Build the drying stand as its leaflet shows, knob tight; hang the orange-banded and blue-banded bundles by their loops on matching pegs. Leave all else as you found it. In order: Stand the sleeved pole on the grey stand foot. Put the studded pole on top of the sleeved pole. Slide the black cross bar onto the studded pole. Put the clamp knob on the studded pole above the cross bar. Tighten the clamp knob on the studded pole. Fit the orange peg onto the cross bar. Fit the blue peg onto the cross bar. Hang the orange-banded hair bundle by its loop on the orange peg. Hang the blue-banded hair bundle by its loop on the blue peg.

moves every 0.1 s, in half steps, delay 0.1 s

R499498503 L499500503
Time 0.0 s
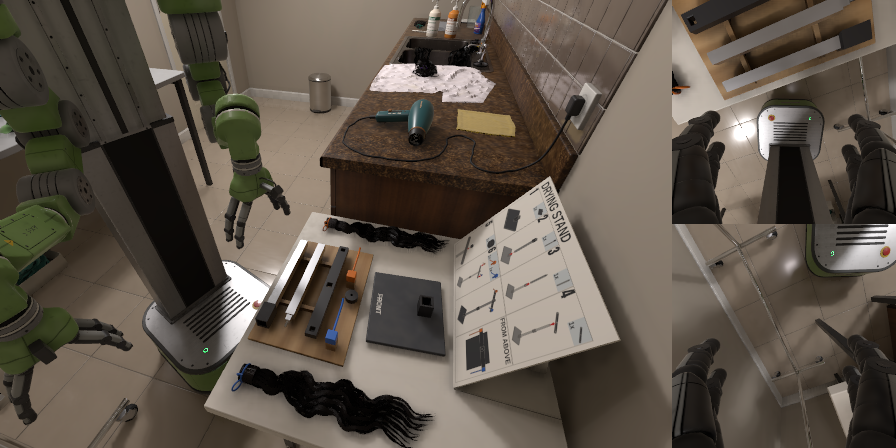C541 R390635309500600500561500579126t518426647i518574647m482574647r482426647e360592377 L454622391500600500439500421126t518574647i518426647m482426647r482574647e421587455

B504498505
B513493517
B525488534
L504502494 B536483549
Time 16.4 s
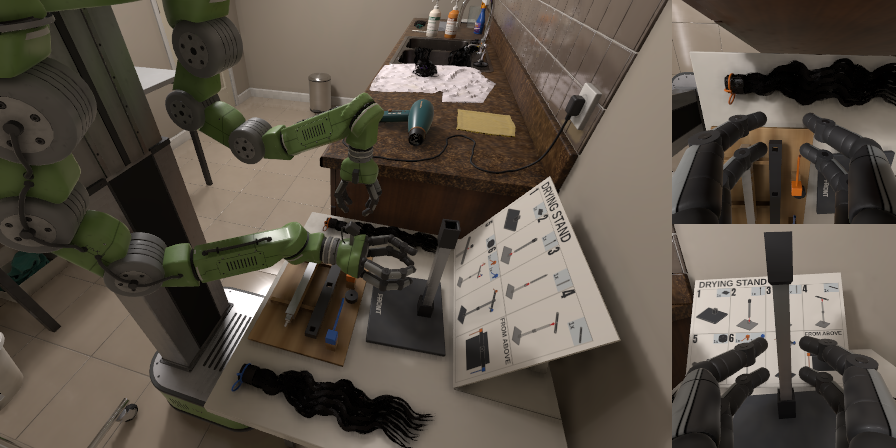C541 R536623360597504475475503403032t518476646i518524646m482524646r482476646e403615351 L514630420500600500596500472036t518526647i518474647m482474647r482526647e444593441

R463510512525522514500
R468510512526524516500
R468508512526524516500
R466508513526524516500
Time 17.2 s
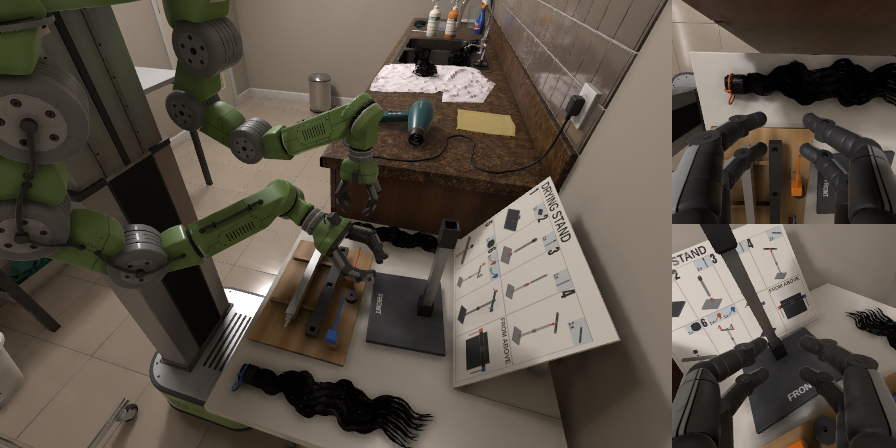C541 R520629364579539454442528424032t518476646i518524646m482524646r482476646e404610353 L514631420500600500596500472036t518526647i518474647m482474647r482526647e444593441

R467508510527524518500
R467508510527524518500
R467508510526522516500
R469510509526522516500
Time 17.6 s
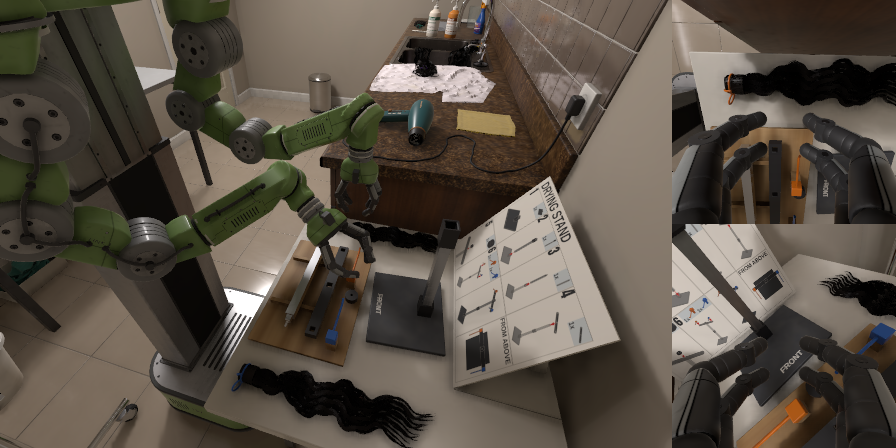C541 R513631367566557451426534441032t518476646i518524646m482524646r482476646e408608355 L514631420500600500596500472036t518526647i518474647m482474647r482526647e445593441

R469508509527524518500
R469508509527524518500
R469508509526522516500
R466510508526522516500
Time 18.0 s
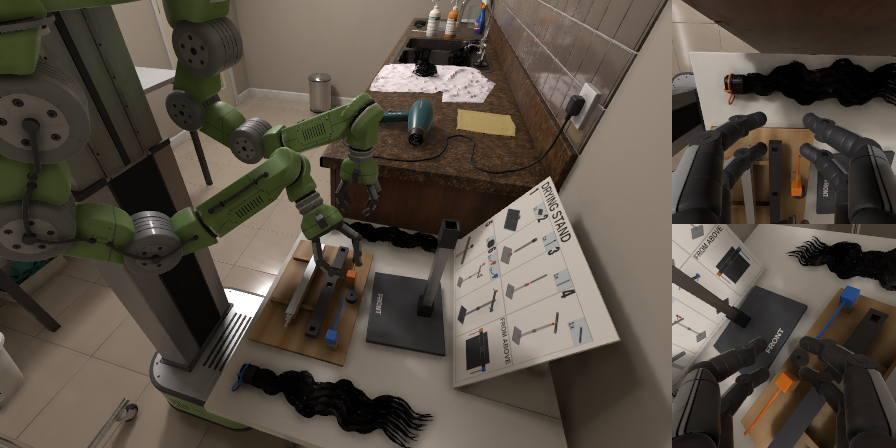C541 R505634369550574454414534462032t518476646i518524646m482524646r482476646e411605357 L514631420500600500596500472036t518526647i518474647m482474647r482526647e444593441

R466510508527522518500
R468508508527522518500
R468508508524524517500
R468510508524522517500
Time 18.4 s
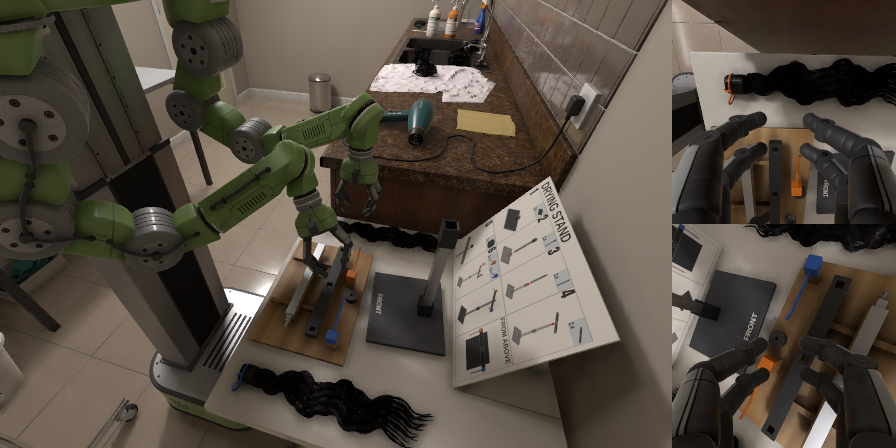C541 R498637371533587464406529483032t518476646i518524646m482524646r482476646e413603357 L514631420500600500596500472036t518526647i518474647m482474647r482526647e444593441

R468510508526522516500
R468510508526522516500
R467510506526522516500
R465510507526522516500
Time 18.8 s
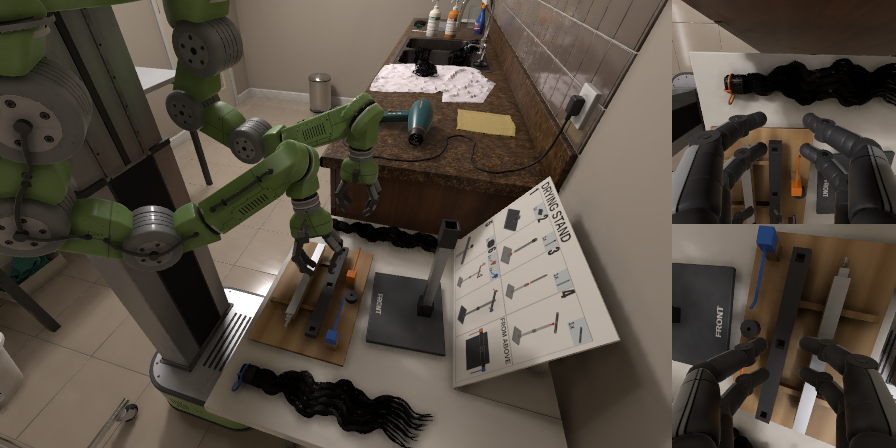C541 R491639373517596478402518504032t518476646i518524646m482524646r482476646e413602356 L514631420500600500596500472036t518526647i518474647m482474647r482526647e444593441

R468510508524522517500
R471510506523520515500
R475508504520516512500
R479506504514512511500
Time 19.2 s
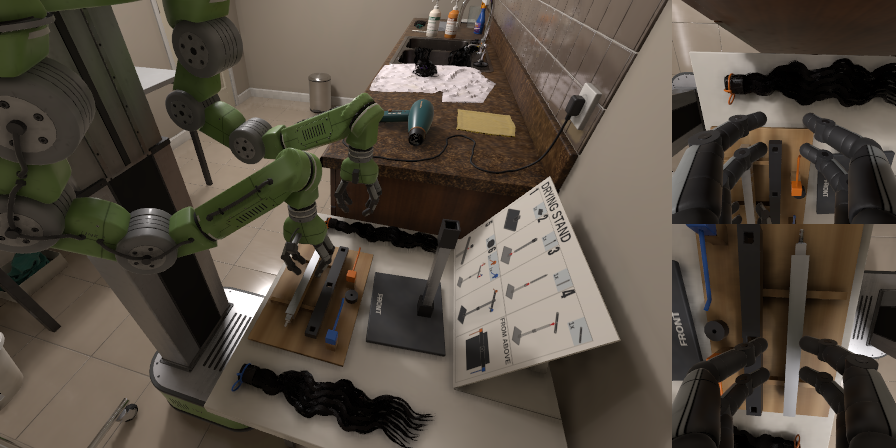C541 R484642375504600494403505522032t518476646i518524646m482524646r482476646e412602355 L514631420500600500596500472036t518526647i518474647m482474647r482526647e444593441

R486502503510508506500
R494500501
hold
hold
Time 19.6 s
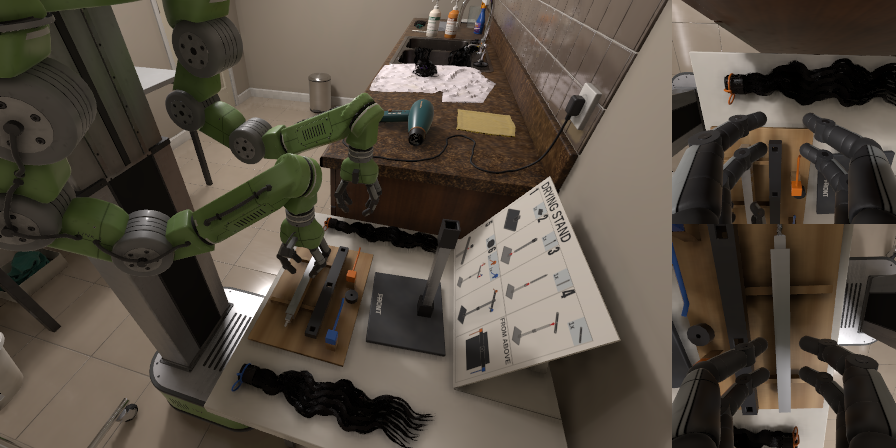C541 R481642376500600500404500527032t518476646i518524646m482524646r482476646e411602354 L514631420500600500596500472036t518526647i518474647m482474647r482526647e444593441

hold
hold
R498500501
R498502501
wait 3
R497512499t500501500i500498500m500498500r500501500
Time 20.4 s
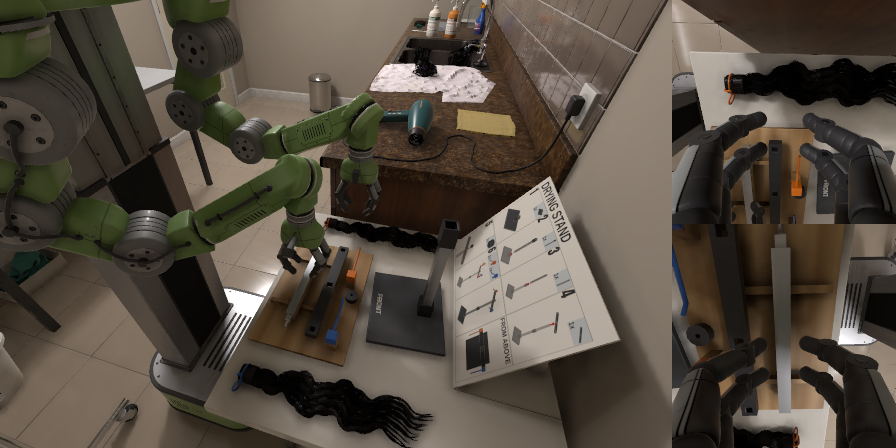C541 R482643376500600500404500527032t518476646i518524646m482524646r482476646e411603354 L514631420500600500596500472036t518526647i518474647m482474647r482526647e444593441

R499526498t500505499i500492498m500492498r500507499
R499532498t500501500i500498500m500498500r500501500
R499536498t500499501i500502501m500502501r500499501
R499532498i500504501m500504501r500497501
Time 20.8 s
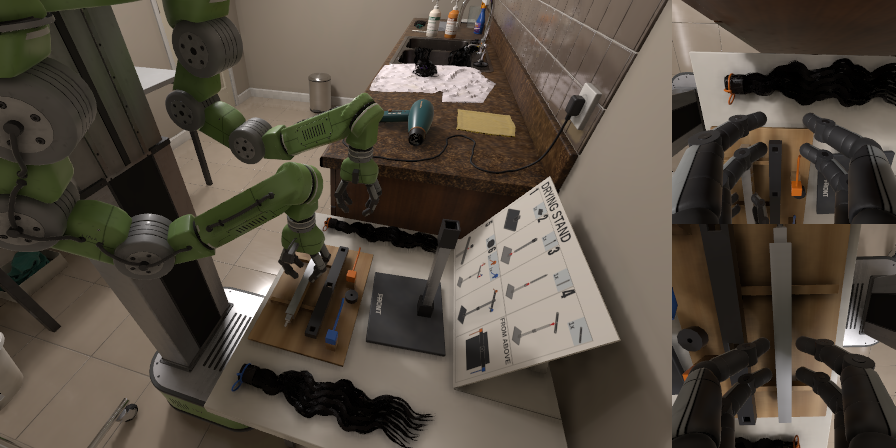C541 R482648376500600500404500527024t518479646i518519646m482519645r482479646e411605354 L514631420500600500596500472036t518526647i518474647m482474647r482526647e444593441

R499522498500502500500
R499512498
R497504499
hold
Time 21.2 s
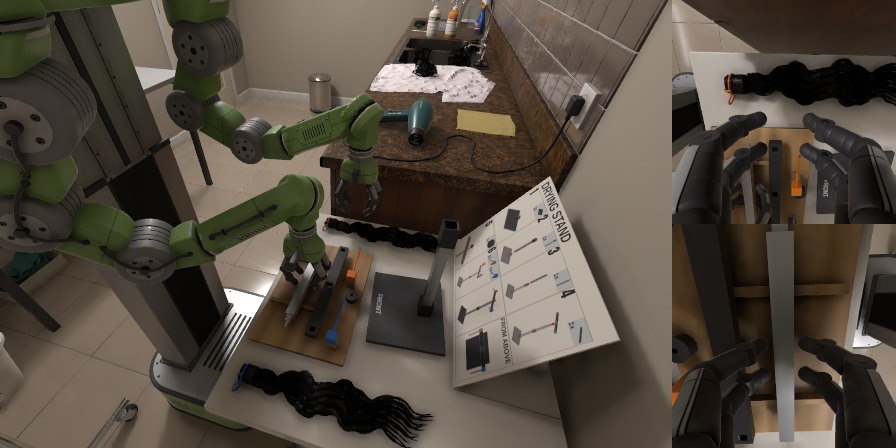C541 R482653375499600500404499528031t518476647i518523647m482523646r482477647e410608353 L514631420500600500596500472036t518526647i518474647m482474647r482526647e444593441

hold
Rt500504499i500497500m500498500r500503500
Rt500506499i500495500m500495500r500505500
Rt500506500
Rt500505500i500495500m500495500r500505500
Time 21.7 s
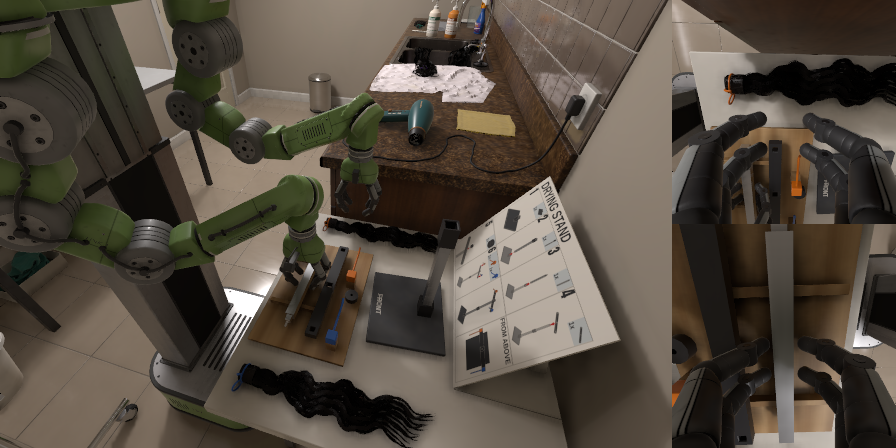C541 R482653375499600500404500528026t518479646i518521647m482522646r482479647e410608353 L514631420500600500596500472036t518526647i518474647m482474647r482526647e444593441

Rt500504500i500495500m500495500r500505500
Rt500505500i500495500m500495500r500505500
Rt501500500i500499500m500498500r500505500
Rt500507497i500489496m500490496r500510496
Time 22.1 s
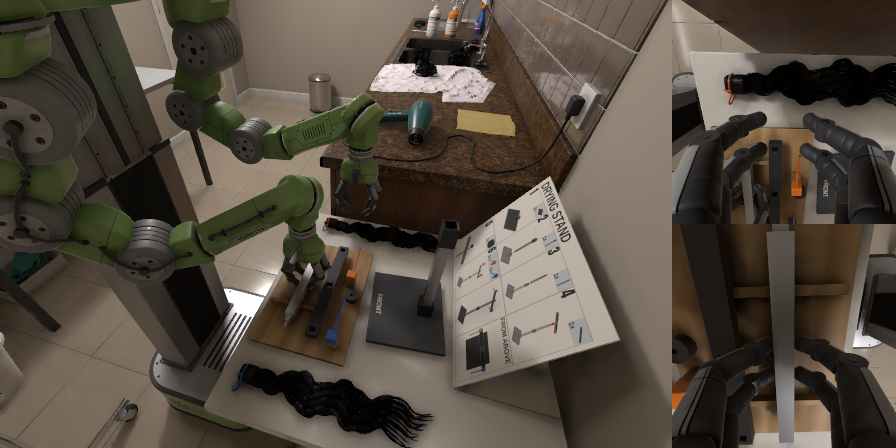C541 R482653375500600500404500527017t518484647i518517647m482517647r482484647e410608353 L514631420500600500596500472036t518526647i518474647m482474647r482526647e444593441

Rt500521490i500470485m500471485r500528485
Rt500532481i500456470m500457471r500543471
R500494500t500534479i500453466m500454467r500545467
R500470500i500454466
R502444499497498499500
